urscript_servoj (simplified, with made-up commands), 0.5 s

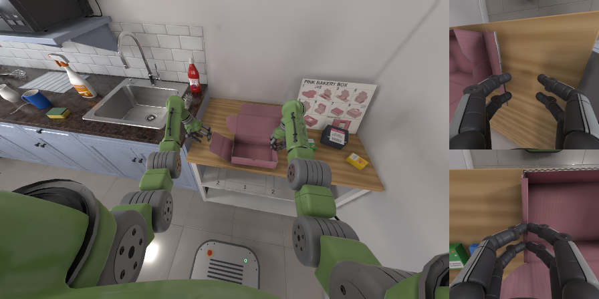R joints -1 36 39 22 39 -118 -50, 662 -187 885, 2 -1 -100, -1 100 -1, 0, tips 19 -2 145, 18 12 146, -18 10 145, -18 -5 146. L joints 14 35 26 39 69 -124 -57, 656 227 886, 10 -42 -90, 3 91 -42, 43, tips 18 29 146, 18 -29 147, -18 -30 146, -18 30 146. Torso joints 697. Base. Camera 105 13 1536, 60 10 -80, 17 -99 0
right: servoj([-0.0223, 0.6228, 0.6841, 0.3809, 0.6828, -2.0552, -0.8721])
right: rq_move(255)
right: set_thumb([0.019, -0.002, 0.145])
right: set_index([0.018, 0.012, 0.146])
right: set_middle([-0.018, 0.010, 0.145])
right: set_ring([-0.018, -0.005, 0.146])
left: servoj([0.2412, 0.6040, 0.4593, 0.6863, 1.2069, -2.1586, -0.9945])
left: rq_move(168)
left: set_thumb([0.018, 0.029, 0.146])
left: set_index([0.018, -0.029, 0.147])
left: set_middle([-0.018, -0.030, 0.146])
left: set_ring([-0.018, 0.030, 0.146])
set_torso([0.697])
set_base([0.000, 0.000, 0.0000])

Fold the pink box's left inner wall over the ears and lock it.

right: servoj([-0.0234, 0.6356, 0.6554, 0.3731, 0.6787, -2.0392, -0.8842])
right: set_thumb([0.019, 0.000, 0.144])
right: set_index([0.018, 0.005, 0.144])
right: set_middle([-0.018, 0.004, 0.143])
right: set_ring([-0.018, 0.004, 0.143])
left: servoj([0.2309, 0.5954, 0.4405, 0.6941, 1.1765, -2.1216, -1.0127])
left: set_thumb([0.018, 0.030, 0.146])
left: set_ring([-0.018, 0.029, 0.146])
